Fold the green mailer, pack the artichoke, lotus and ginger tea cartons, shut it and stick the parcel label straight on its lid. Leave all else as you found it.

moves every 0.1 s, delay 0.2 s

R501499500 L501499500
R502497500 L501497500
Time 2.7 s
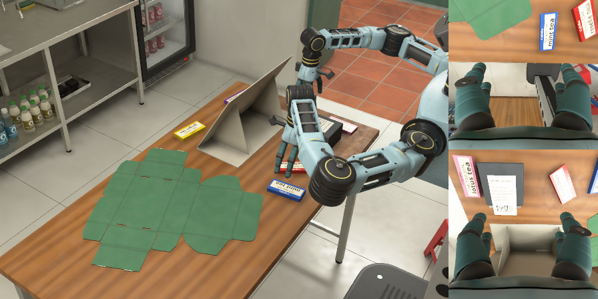C537 R569744651500600500443500418112t519434631i519566631m481566631r481434631e643697669 L547740557500600500557500582112t519566631i519434631m481434631r481566631e559696483

R502489500e499491499 L501489500e499491501
R502480500e499482499 L502480500e499482501
R501473500e499475499 L502473500e499475501
R501472500e499473499 L502472500e499473501
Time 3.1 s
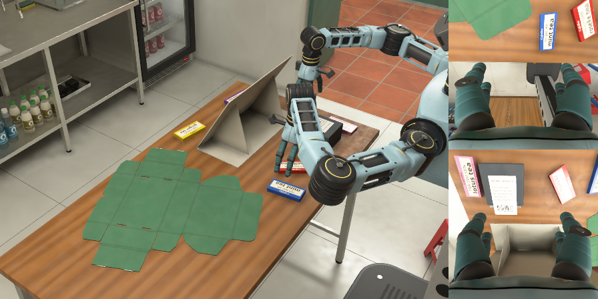C537 R569740652500600500443500418112t519434631i519566631m481566631r481434631e643695669 L547737557500600500557500582112t519566631i519434631m481434631r481566631e559694483

R501475500e499474499 L501475500e499473501
R501483500e499481500 L501483500e500481501
Le500489500
hold
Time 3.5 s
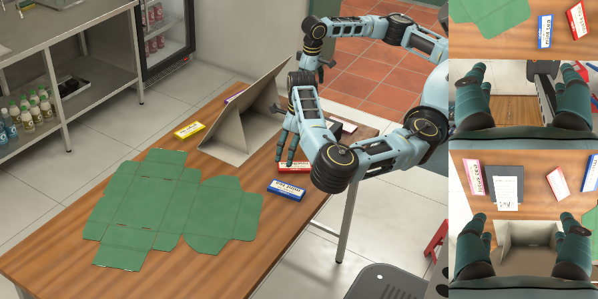C537 R569732651500600500443500418112t519434631i519566631m481566631r481434631e643686669 L547729557500600500557500582112t519566631i519434631m481434631r481566631e559685483

hold
hold
hold
hold
B499503498
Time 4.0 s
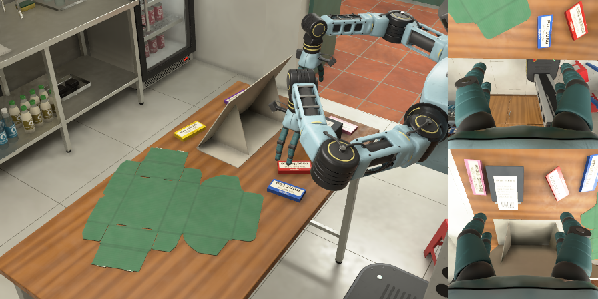C537 R569731651500600500443500418112t519434631i519566631m481566631r481434631e643685669 L547728557500600500557500582112t519566631i519434631m481434631r481566631e560684482

B497506496
B495509494
B493511492
B491514490
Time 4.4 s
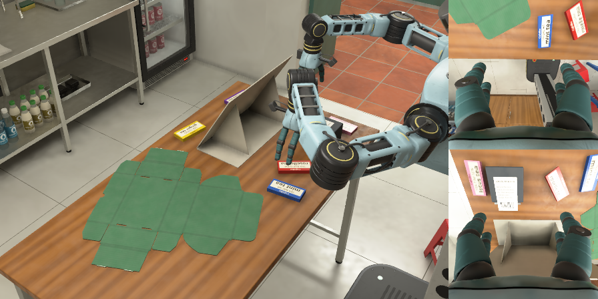C537 R569731650500600500442500418112t519434631i519566631m481566631r481434631e644685667 L547728556500600500558500582112t519566631i519434631m481434631r481566631e558684481

B490518488
B489521486
B487523484
B486526483
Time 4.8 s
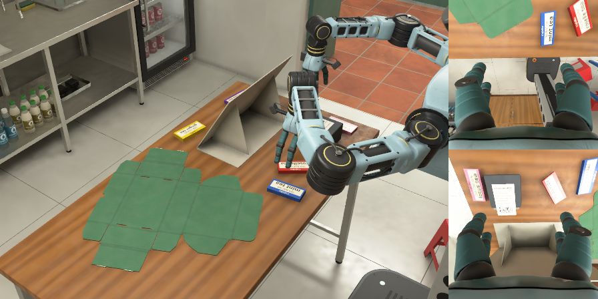C537 R572731645500600500439500420112t519434631i519566631m481566631r481434631e647685659 L546728552500600500560500580112t519566631i519434631m481434631r481566631e555684476

R502499499 B484529481
B483531478
L501499499 B482534476
B480537475
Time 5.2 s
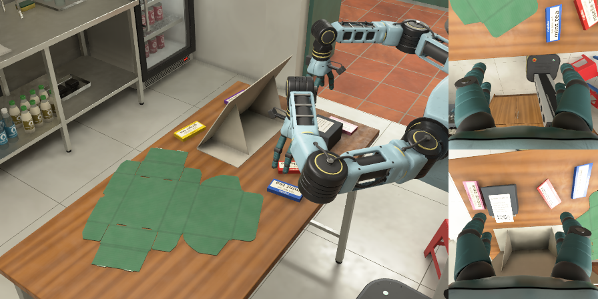C537 R576731636500600500435500424112t519434631i519566631m481566631r481434631e652685646 L545728545500600500565500576112t519566631i519434631m481434631r481566631e549684469

B478539474
B477542472
B477544470
B476547468
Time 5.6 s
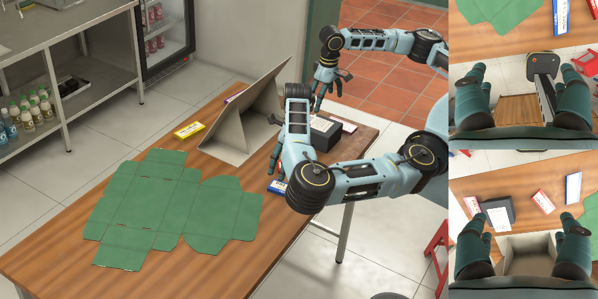C537 R580731624500600500429500429112t519434631i519566631m481566631r481434631e656685628 L542728536500600500571500571112t519566631i519434631m481434631r481566631e540684460

B474549467
B473551466
B472552465
B471554463
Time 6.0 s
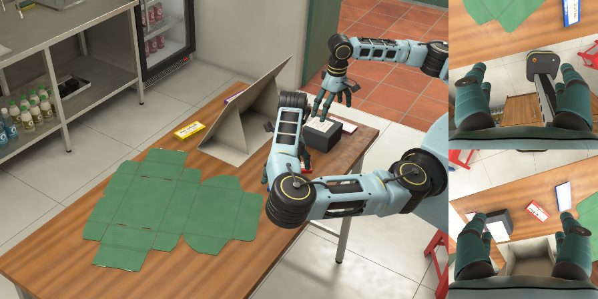C537 R584731609500600500422500437112t519434631i519566631m481566631r481434631e660685605 L537728525500600500578500563112t519566631i519434631m481434631r481566631e528684449

B470556462
B469558461
B469560460
B468561459
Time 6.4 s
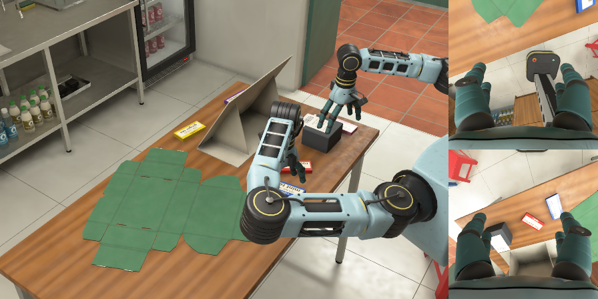C537 R587731591500600500416500446112t519434631i519566631m481566631r481434631e662685578 L531728512500600500584500554112t519566631i519434631m481434631r481566631e513684438

B467563458
B467564457
B467565456
B466565456
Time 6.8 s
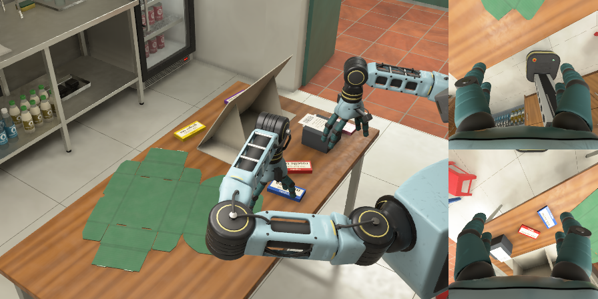C537 R587731570500600500410500457112t519434631i519566631m481566631r481434631e660685548 L522728499500600500590500543112t519566631i519434631m481434631r481566631e494684429

B465566455
B465567455
B465568454
B465568454
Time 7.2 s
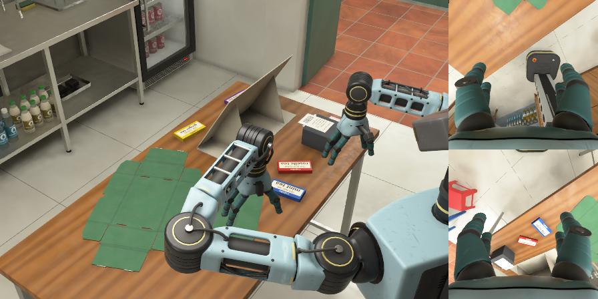C537 R585731549500600500405500470112t519434631i519566631m481566631r481434631e654685517 L510728487500600500595500530112t519566631i519434631m481434631r481566631e474684421

B465568454
B465568454
B465569454
B464569454
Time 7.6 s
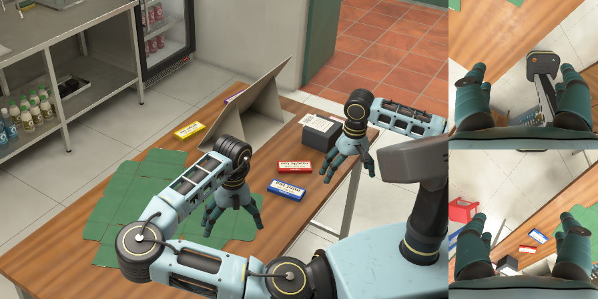C537 R580731527500600500401500483112t519434631i519566631m481566631r481434631e644685486 L497728477500600500599500517112t519566631i519434631m481434631r481566631e452684416

B464568454
B465567455
B466567455
B466566455
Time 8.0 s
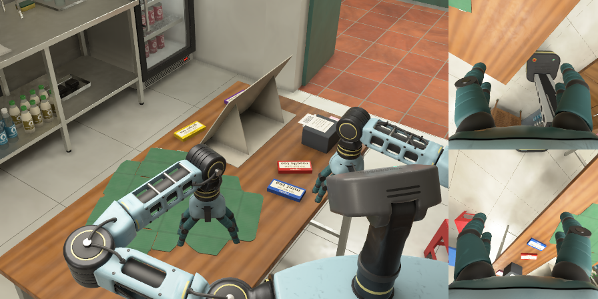C537 R571731506500600500400500497112t519434631i519566631m481566631r481434631e629685457 L483728468500600500600500503112t519566631i519434631m481434631r481566631e429684414

B466565456
B466565457
B467564457
B468562458
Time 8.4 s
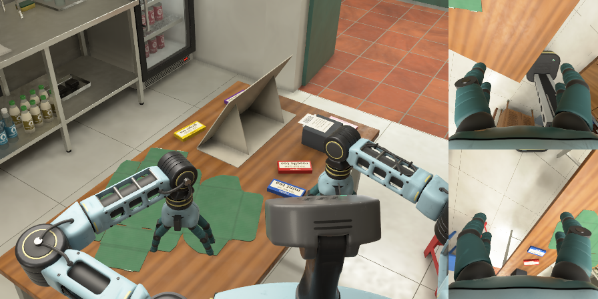C537 R561731488500600500401500511112t519434631i519566631m481566631r481434631e611685431 L468728462500600500599500489112t519566631i519434631m481434631r481566631e408684415

B468560459
B469559460
B470558461
B470556462
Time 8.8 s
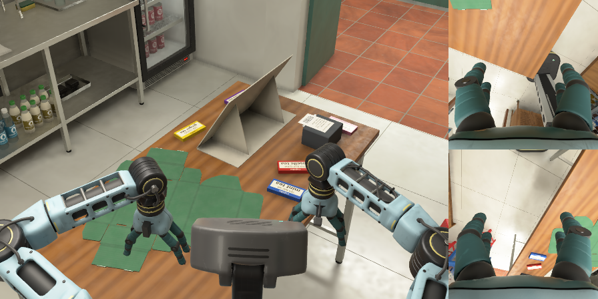C537 R549731472500600500403500523112t519434631i519566631m481566631r481434631e592685409 L453728458500600500597500477112t519566631i519434631m481434631r481566631e388684419

B471554463
B472553465
B473551466
B474548467
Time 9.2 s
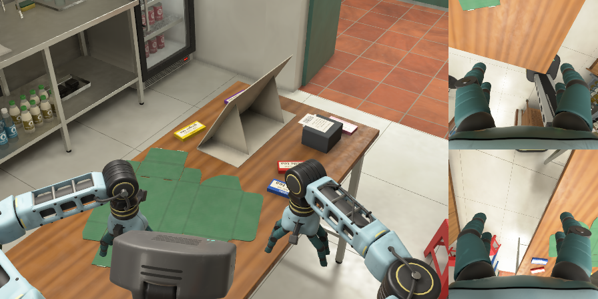C537 R536731459500600500406500534112t519434631i519566631m481566631r481434631e572685392 L439728455500600500594500466112t519566631i519434631m481434631r481566631e370684424

B476546469
B477544471
B478541472
B479538474
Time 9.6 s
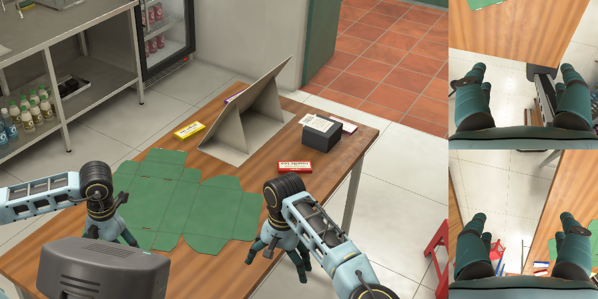C537 R524731449500600500409500542112t519434631i519566631m481566631r481434631e553685379 L428728455500600500591500458112t519566631i519434631m481434631r481566631e356684431

B480536475
B481534477
B483531479
B485528481
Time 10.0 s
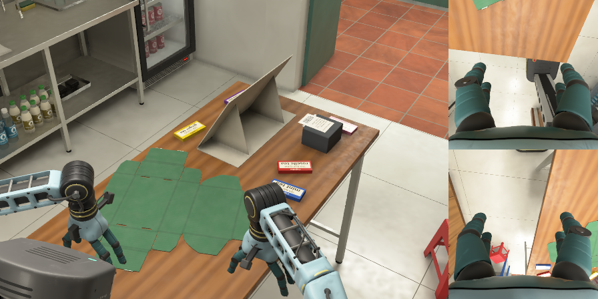C537 R514731442500600500413500549112t519434631i519566631m481566631r481434631e538685369 L419728455500600500587500451112t519566631i519434631m481434631r481566631e345684436

B486526482
B487523484
B489520487
B491517489
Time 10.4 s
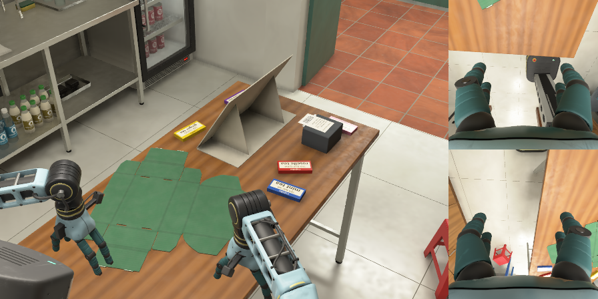C537 R507731438500600500416500554112t519434631i519566631m481566631r481434631e527685364 L412728456500600500584500446112t519566631i519434631m481434631r481566631e338684441

B492514490
B494511492
B496508495
B497505497
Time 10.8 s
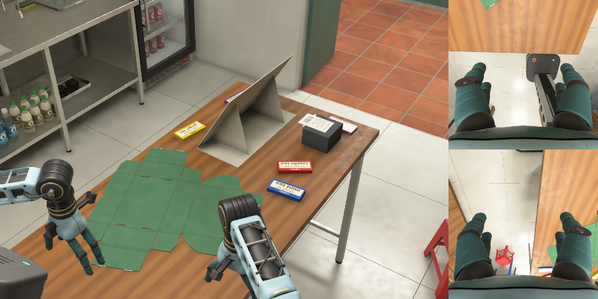C537 R503731435500600500417500556112t519434631i519566631m481566631r481434631e520685361 L408728456500600500583500444112t519566631i519434631m481434631r481566631e334684444

hold
hold
hold
hold
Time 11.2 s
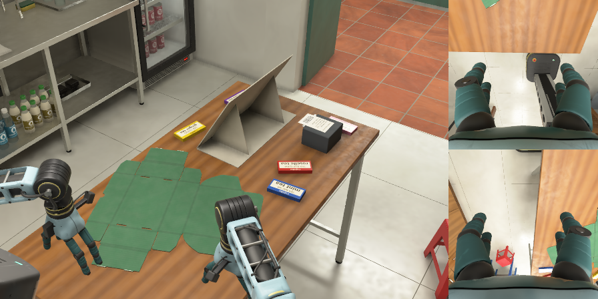C537 R502731435500600500418500557112t519434631i519566631m481566631r481434631e519685360 L407728456500600500582500443112t519566631i519434631m481434631r481566631e333684444

hold
hold
B500501499
B499503497
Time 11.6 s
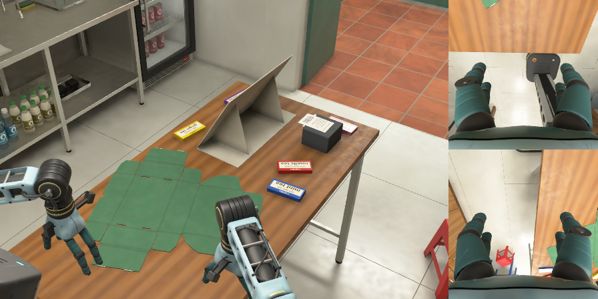C537 R502731435500600500418500557112t519434631i519566631m481566631r481434631e519685360 L408728456500600500582500443112t519566631i519434631m481434631r481566631e333684444

B497507494
B495511491
B494515488
B492519485
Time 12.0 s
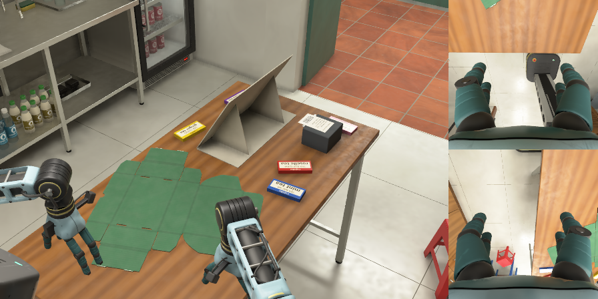C537 R501731434500600500419500558112t519434631i519566631m481566631r481434631e517685359 L407728457500600500581500442112t519566631i519434631m481434631r481566631e332684446

B491524481
B489527478
B488531475
B487534472
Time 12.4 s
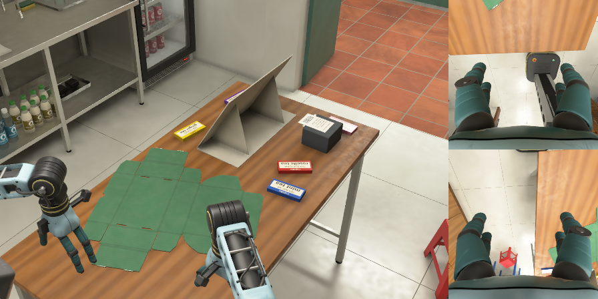C537 R496731431500600500422500563112t519434631i519566631m481566631r481434631e507685356 L403728459500600500578500437112t519566631i519434631m481434631r481566631e328684452

B485538469
B484541467
B483544465
B482548462
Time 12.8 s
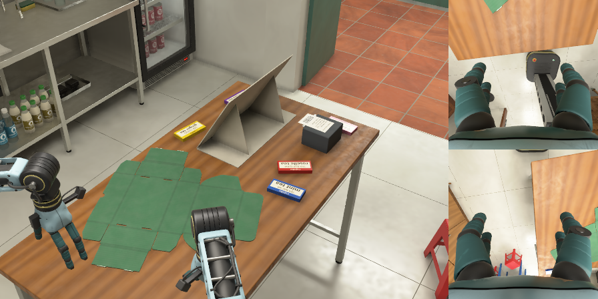C537 R487731427500600500428500569112t519434631i519566631m481566631r481434631e492685351 L398728463500600500572500431112t519566631i519434631m481434631r481566631e322684463

B481551459
B480553457
B479556455
B478559453
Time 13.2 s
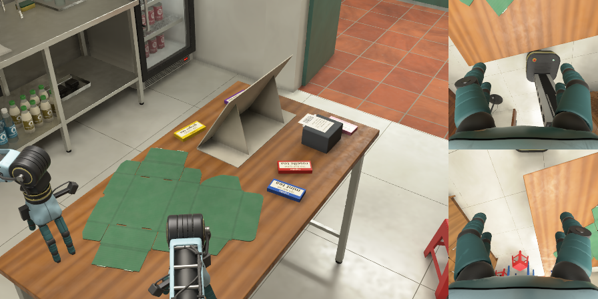C537 R475731422500600500437500578112t519434631i519566631m481566631r481434631e470685346 L390728470500600500563500422112t519566631i519434631m481434631r481566631e315684479

B478561451
B477563449
B477565448
B476566447
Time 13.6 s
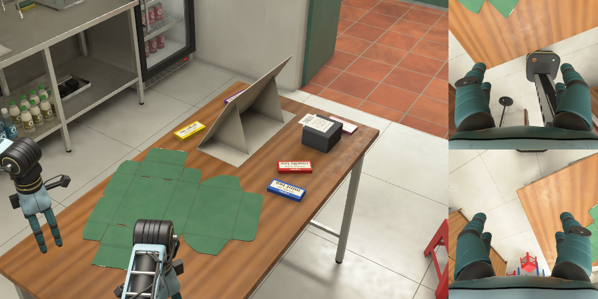C537 R460731419500600500449500586112t519434631i519566631m481566631r481434631e444685345 L383728478500600500551500414112t519566631i519434631m481434631r481566631e310684499

B476567446
B475569444
B475570443
B475570443
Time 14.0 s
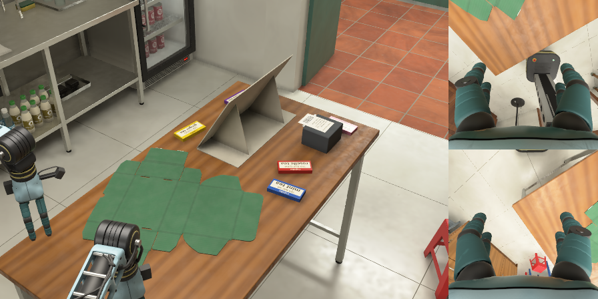C537 R442731418500600500464500593112t519434631i519566631m481566631r481434631e415685347 L377728489500600500536500407112t519566631i519434631m481434631r481566631e308684521

B474571443
B474571443
B474571443
B475571443
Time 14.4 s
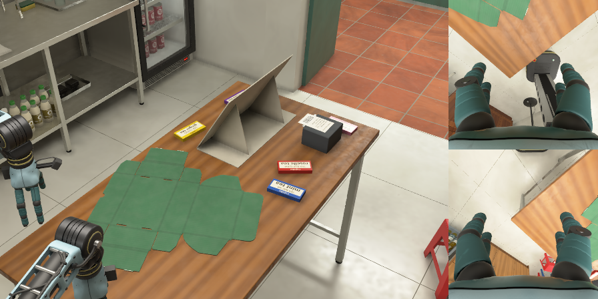C537 R424731420500600500481500598112t519434631i519566631m481566631r481434631e385685355 L372728501500600500519500402112t519566631i519434631m481434631r481566631e310684545

B475571443
B475570444
B475569445
B475568446
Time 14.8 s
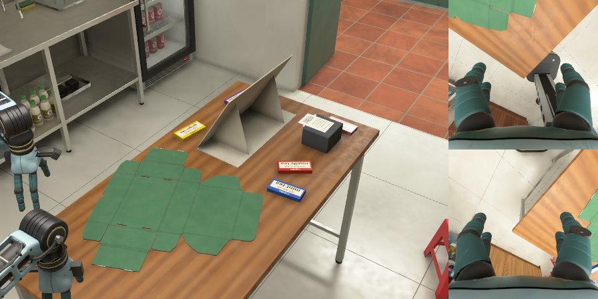C537 R407731426500600500498500600112t519434631i519566631m481566631r481434631e357685368 L369728515500600500502500400112t519566631i519434631m481434631r481566631e316684568

B476566447
B477564448
B477562450
B478561451
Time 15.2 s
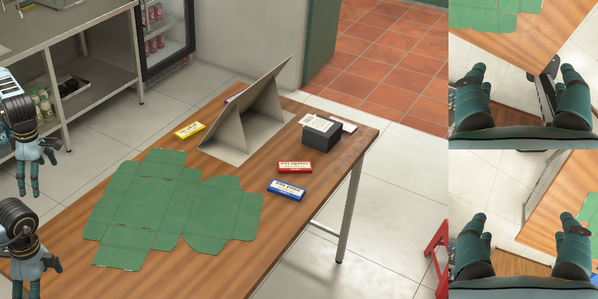C537 R392731433500600500514500599112t519434631i519566631m481566631r481434631e334685384 L369728527500600500486500401112t519566631i519434631m481434631r481566631e325684588

B479559453
B479556455
B480553457
B481550459
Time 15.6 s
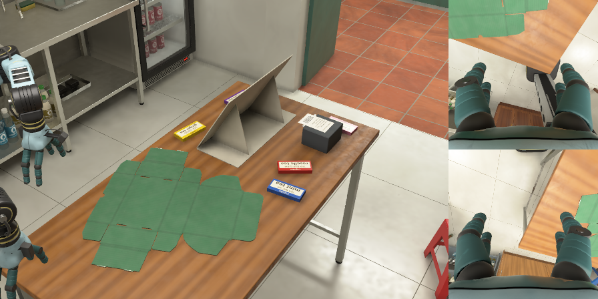C537 R380731442500600500528500596112t519434631i519566631m481566631r481434631e315685402 L370728538500600500472500404112t519566631i519434631m481434631r481566631e335684605

B482547462
B483544464
B484541467
B486538470
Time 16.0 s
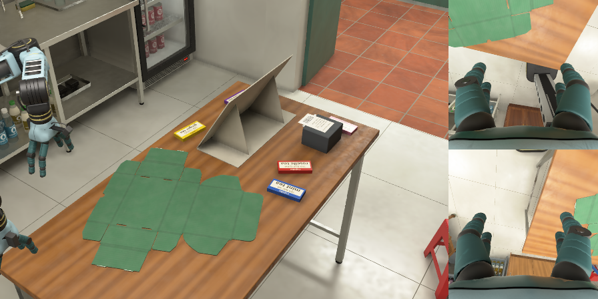C537 R371731450500600500539500592112t519434631i519566631m481566631r481434631e301685418 L373728547500600500461500408112t519566631i519434631m481434631r481566631e346684617

B487534473
B488530475
B489526478
B491523481
